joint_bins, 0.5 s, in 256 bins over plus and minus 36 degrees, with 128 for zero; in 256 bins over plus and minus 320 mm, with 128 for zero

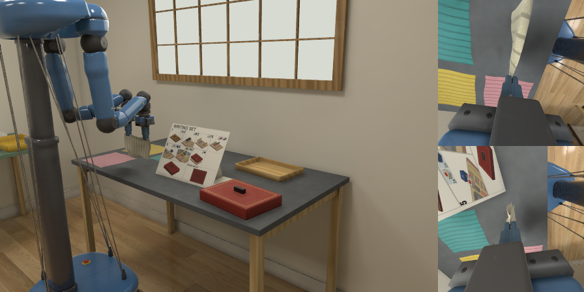R joints -22 0 112 0 -112 112, 400 -87 200, 0 0 -100, -100 0 0, 2. L joints -22 0 112 0 -112 -68, 400 88 199, 0 -1 -100, -100 0 0, 2. Torso joints 839. Base. Camera -737 -1787 654, 69 68 -25, 70 -71 -2

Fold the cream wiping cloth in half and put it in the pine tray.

128 128 128 128 128 128 14 128 128 128 128 128 128 15 128 123 111 133
